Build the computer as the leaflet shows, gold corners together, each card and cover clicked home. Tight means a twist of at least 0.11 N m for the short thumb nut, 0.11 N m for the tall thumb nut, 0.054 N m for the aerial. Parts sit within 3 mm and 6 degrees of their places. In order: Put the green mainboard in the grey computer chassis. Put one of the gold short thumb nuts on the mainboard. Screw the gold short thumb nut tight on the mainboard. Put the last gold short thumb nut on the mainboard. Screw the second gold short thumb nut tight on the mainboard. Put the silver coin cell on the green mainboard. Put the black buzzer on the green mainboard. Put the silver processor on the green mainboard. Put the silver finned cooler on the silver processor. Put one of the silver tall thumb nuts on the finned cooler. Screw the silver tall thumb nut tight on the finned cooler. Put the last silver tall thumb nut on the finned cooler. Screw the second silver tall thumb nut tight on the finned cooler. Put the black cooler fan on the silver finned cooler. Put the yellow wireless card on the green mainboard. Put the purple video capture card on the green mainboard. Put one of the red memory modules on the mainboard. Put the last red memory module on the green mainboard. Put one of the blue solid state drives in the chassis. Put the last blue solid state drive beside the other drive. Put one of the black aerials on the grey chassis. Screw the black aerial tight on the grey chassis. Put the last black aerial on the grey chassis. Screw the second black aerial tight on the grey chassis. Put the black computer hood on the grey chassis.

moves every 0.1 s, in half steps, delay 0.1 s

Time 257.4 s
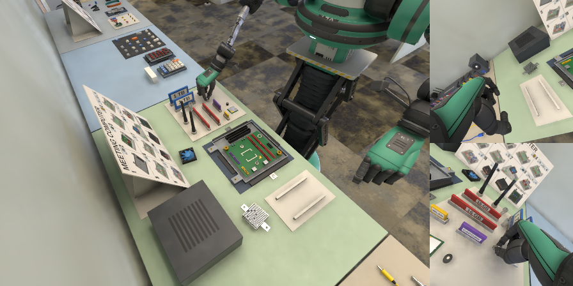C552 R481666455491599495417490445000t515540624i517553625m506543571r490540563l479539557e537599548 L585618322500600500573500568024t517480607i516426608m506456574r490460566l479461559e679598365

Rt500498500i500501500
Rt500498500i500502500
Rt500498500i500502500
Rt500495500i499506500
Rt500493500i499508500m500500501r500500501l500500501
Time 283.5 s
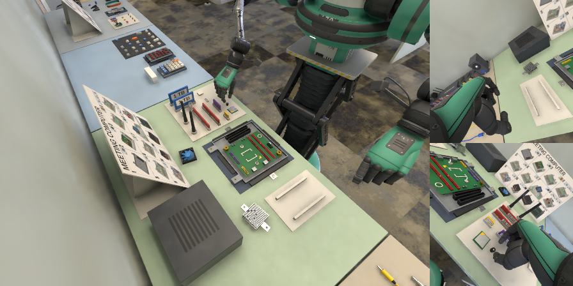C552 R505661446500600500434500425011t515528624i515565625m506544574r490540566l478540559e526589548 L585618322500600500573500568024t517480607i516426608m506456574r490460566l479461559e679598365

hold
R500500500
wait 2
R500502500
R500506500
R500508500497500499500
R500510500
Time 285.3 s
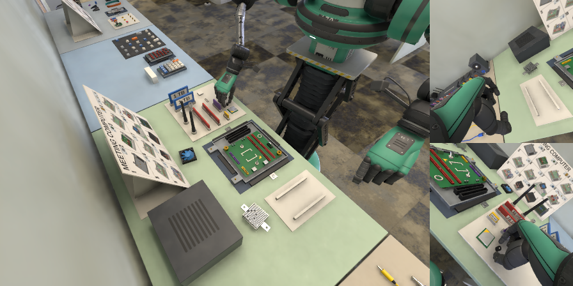C552 R505667446500600499434499425011t515528624i515565625m506544574r490540566l478540559e529594547 L585618322500600500573500568024t517480607i516426608m506456574r490460566l479461559e679598365

R500500500
Rt501501500
R498500501
hold
hold
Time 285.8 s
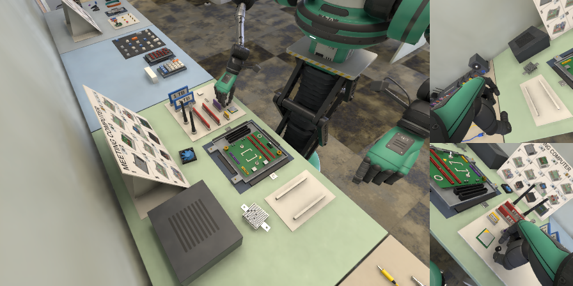C552 R504667446500600499434500425011t515528624i515565625m506544574r490540566l478540559e529594547 L585618322500600500573500568024t517480607i516426608m506456574r490460566l479461559e679598365

hold
R500500500501500502500t500505500i500496500
R500498500
Ri500496500
Rt499504500i500496500
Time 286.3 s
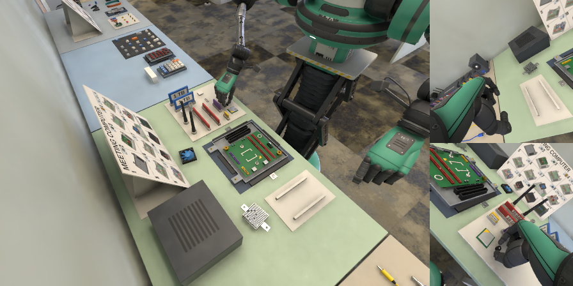C552 R505667446500600499434499425005t515532624i515562625m506544574r490540566l478540559e529594547 L585618322500600500573500568024t517480607i516426608m506456574r490460566l479461559e679598365

Rt499504500i500496500
Rt500504500i501496500
Rt500501499i500498499
Rt501505498i501494498m500500498r500500499l501500499
R500498500t501509497i501492497m500500497r500500497l501500497
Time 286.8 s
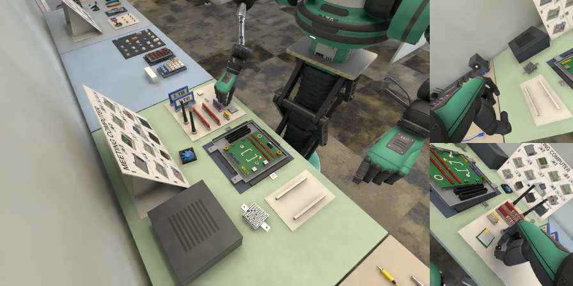C552 R505667446499600499434499425002t515535624i516559625m506544574r490540566l478540559e529594547 L585618322500600500573500568024t517480607i516426608m506456574r490460566l479461559e679598365

R502478499m500500497
R503458497m500500497r500500497
R513450481500492500500m500500497r500500497l500500498
R525454462500482500500m500500497l500500498
R537468441500474500500m500500497r500500497l500501498
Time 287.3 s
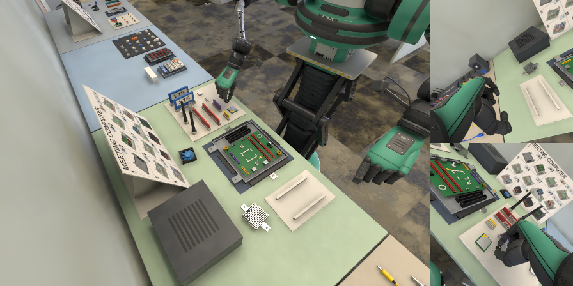C552 R506659444499600499437499423000t515536624i516558625m507544570r490540562l479540555e526591547 L585618323500600500573500568024t517480607i516426608m506456574r490460566l479461559e679598365

R544482427500468500500
R549488420500464500500m500500497r500500497l500501498
R549490420500464500500
R549490420499464498500m500500497r500501498l500501498
R549490420499464498500
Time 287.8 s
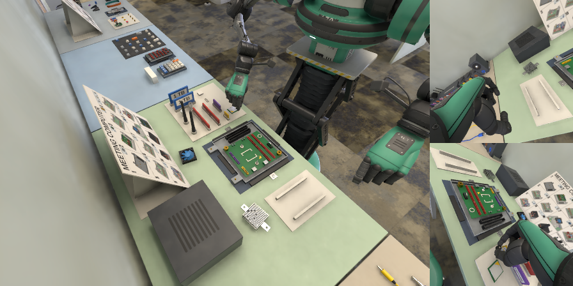C552 R518655424499600500462500408001t515536624i516558625m507544566r491540558l478541553e523603534 L585618322500600500573500568024t517480607i516426608m506456574r490460566l479461559e679598365

R549490420500464500500m500501497r499501499l500501499
R549490420500466500500
R550490422499466498500r499501499l500500499
R545494426499466498500
R537506441500472500500
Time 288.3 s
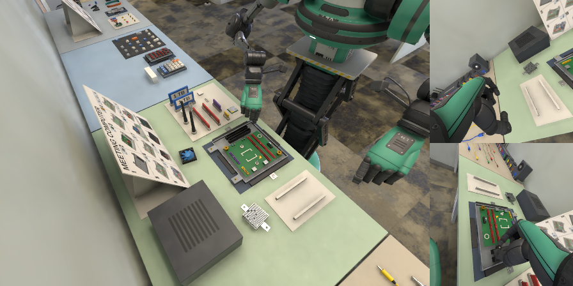C552 R531653404500600500493500400001t515536624i516558625m507545562r490542557l478542551e521616513 L585618322500600500573500568024t517480607i516426608m506456574r490460566l479461559e679598365

R526520460498482501500r500502499
R514530478497490499500
R506532493
R500522500
hold
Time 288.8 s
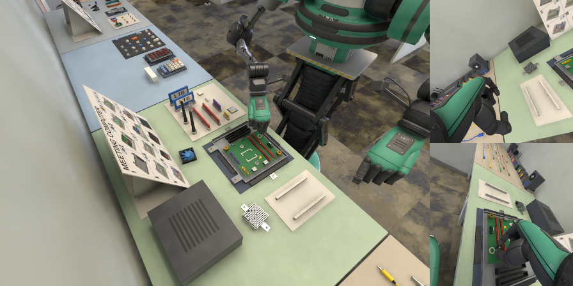C552 R536659396500600500506500400001t515536624i516558625m507545562r490543556l478542551e521619503 L585618322500600500573500568024t517480607i516426608m506456574r490460566l479461559e679598365

R500500500
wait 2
R500502500
R500506500
R502510499
R502510499
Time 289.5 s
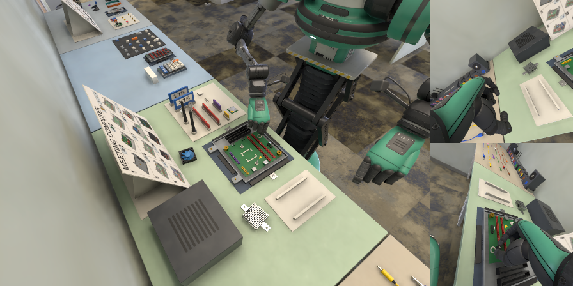C552 R536660396500600499505499400001t515536624i516558625m507545562r490543556l478542551e522619504 L585618322500600500573500568024t517480607i516426608m506456574r490460566l479461559e679598365

R500510500
R500510500
R500510500
R500510500
R501510502
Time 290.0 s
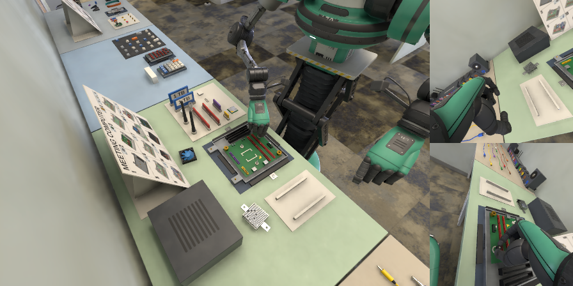C552 R536663396500600500505500400001t515536624i516558625m507545562r490543556l478542551e523620504 L585618322500600500573500568024t517480607i516426608m506456574r490460566l479461559e679598365

R501510502
R500510500
R500510500
R500508500
R500498500
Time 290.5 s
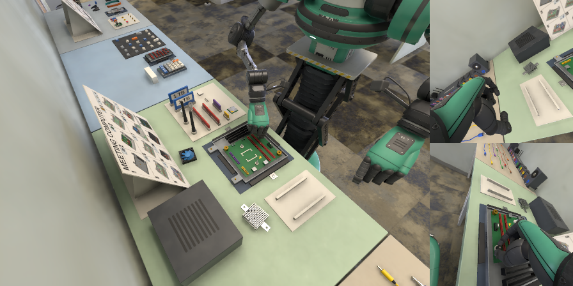C552 R536665396500600499505499400001t515535624i516558625m507545562r490543556l478542551e523620504 L585618323500600500573500568024t517480607i516426608m506456574r490460566l479461559e679598365

hold
hold
hold
Rt502508498
hold
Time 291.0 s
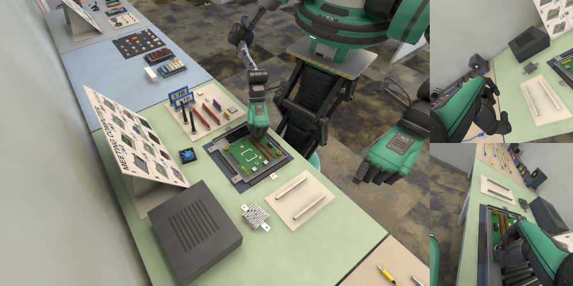C552 R536665396500600500505500400001t515535624i516558625m507545562r490543556l478542551e523620504 L585618322500600500573500568024t517480607i516426608m506456574r490460566l479461559e679598365

hold
hold
R500502500
hold
R497502499
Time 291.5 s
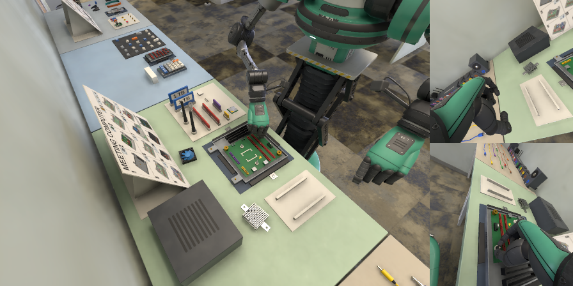C552 R536665396500600499505499400001t515535624i516558625m507545562r490543556l478542551e523620504 L585618322500600500573500568024t517480607i516426608m506456574r490460566l479461559e679598365

hold
R499500498
R501500497
R503502497
R504502498
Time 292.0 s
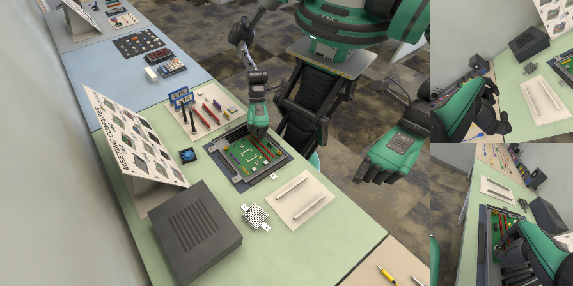C552 R536665396500600500505500400001t515535624i516557625m507545562r490543556l478542551e523620504 L585618323500600500573500568024t517480607i516426608m506456574r490460566l479461559e679598365

hold
R503500501
R501500502
R501502502
R499502503
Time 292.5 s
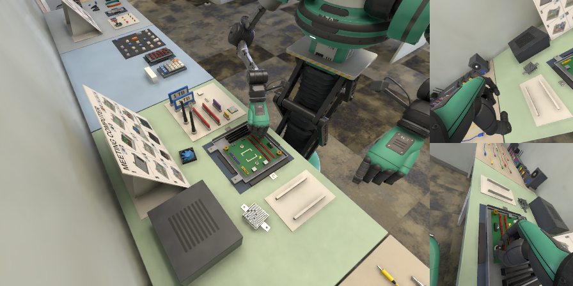C552 R536665396500600499505500400001t515535624i516557625m507545562r490543556l478542551e523620504 L585618322500600500573500568024t517480607i516426608m506456574r490460566l479461559e679598365

hold
R498502501
R497502499
hold
R499502498
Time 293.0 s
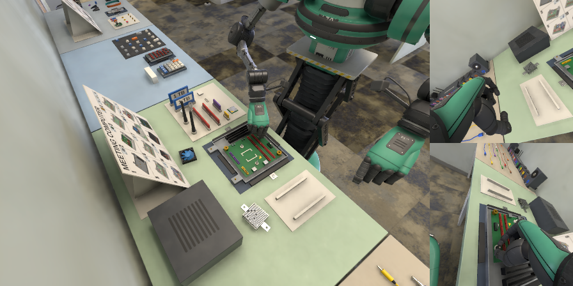C552 R536665396500600499505499400001t515535624i516558625m507545562r490543556l478542551e523620504 L585618322500600500573500568024t517480607i516426608m506456574r490460566l479461559e679598365

R501500497
hold
R500502500
hold
hold
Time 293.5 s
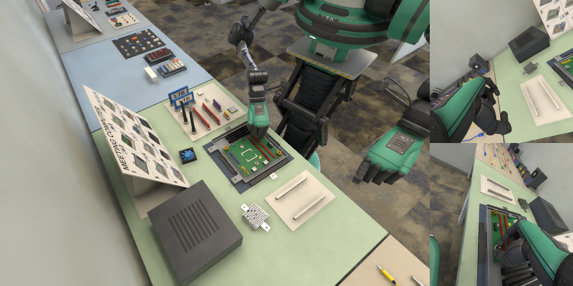C552 R536665396500600499505499400001t515535624i516558625m507545562r490543556l478542551e523620504 L585618323500600500573500568024t517480607i516426608m506456574r490460566l479461559e679598365

Rt501507498i501495499
Rt500503499i500498499
Rt500499500i500501500
Rt500499500i500501500
Rt500498500i500502500
Rt500498500i499502500
Rt500496500i499503500
Ri500502500
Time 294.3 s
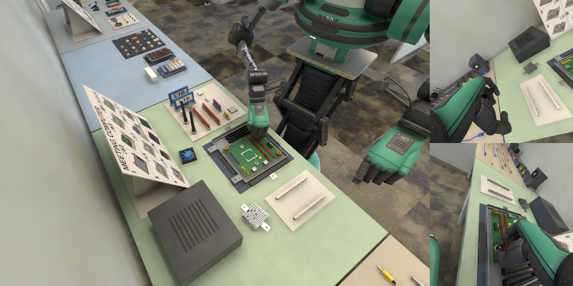C552 R536665396500600500505500400004t515533624i516560625m507545562r490543556l478542551e523620504 L585618322500600500573500568024t517480607i516426608m506456574r490460566l479461559e679598365

hold
Rt501497500
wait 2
Rt500500501
Rt500501500
Rt500502500
R500498500
R500486500
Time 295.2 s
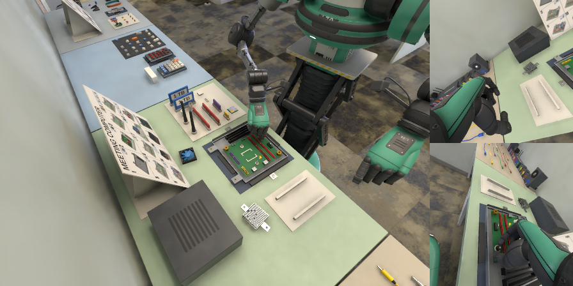C552 R536665396500600500505500400009t516530624i516562625m507545562r490543556l478542551e523620504 L585618322500600500573500568024t517480607i516426608m506456574r490460566l479461559e679598365

R500472500498500501500t499502500m499498512r500497510l501497509
R499474503489502501500t499505500i500497501
R500484504480502500500
R500494504483502501500t500505500i500495500r500500503
Rt500505500i501493500
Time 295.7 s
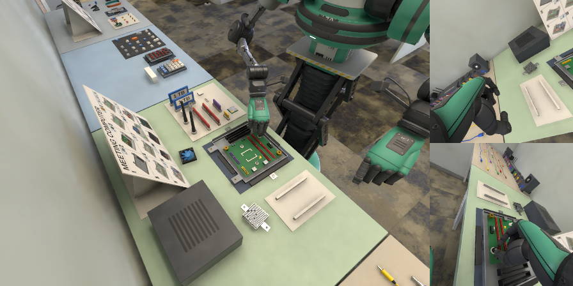C552 R536660396499600491504491401001t515535624i516560626m506543574r490540565l479539559e523619507 L585618322500600500573500568024t517480607i516426608m506456574r490460566l479461559e679598365

Rt500504500i501494500
Rt500504500i501493499
Rt499505500
R501504502t500507497i501491497m500500499r500500499
R501508502t502519492i503480492m501500497r500500497l500501498
